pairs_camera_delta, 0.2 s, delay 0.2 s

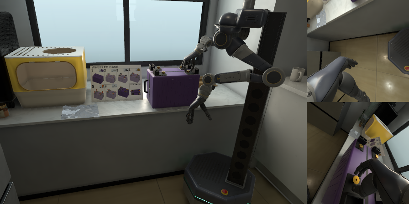R 266 -246 1595, -2 90 43, -100 0 -3, 27, tips 14 26 124, 24 68 125, 6 69 125, -10 42 58, -22 41 52. L 267 103 1199, 22 97 -5, 81 -21 -55, 96, tips 15 12 123, 21 -106 124, 4 -106 125, -13 -107 122, -28 -104 102. Base. Camera 1392, 3 -91 -41

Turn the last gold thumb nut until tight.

R: position x=-1 y=-1 z=+2 rotation rx=+0.4 ry=-33.6 rz=-14.9 grip=+1 thumb thumb_x=+1 thumb_y=-1 thumb_z=+0 index index_x=-1 index_y=+1 index_z=+0 middle middle_x=+0 middle_y=+0 middle_z=+0 ring ring_x=+0 ring_y=-2 ring_z=+7 little little_x=+1 little_y=-3 little_z=+5 | L: position x=+0 y=+0 z=+0
